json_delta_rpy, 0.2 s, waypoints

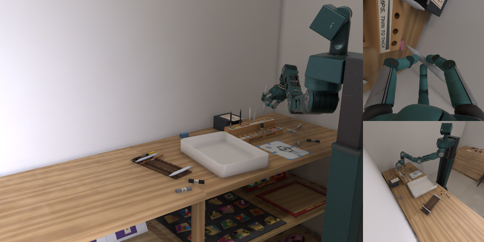R 690 -345 174, 83 -8 -56, 55 -12 83, 17, tips 0 -20 153, 13 8 156, -13 7 155. Base. Camera -879 1284 747, 79 -54 -30, -56 -83 0

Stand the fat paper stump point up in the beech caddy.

{"arm": {"position": {"x": -11.0, "y": -12.7, "z": -19.7}, "rotation": {"roll": -2.7, "pitch": -1.1, "yaw": 1.0}, "grip": 0.02, "thumb": {"thumb_x": 0.0, "thumb_y": 0.1, "thumb_z": 0.0}, "index": {"index_x": -9.9, "index_y": -5.7, "index_z": -4.5}, "middle": {"middle_x": 10.1, "middle_y": -6.5, "middle_z": -4.9}}}
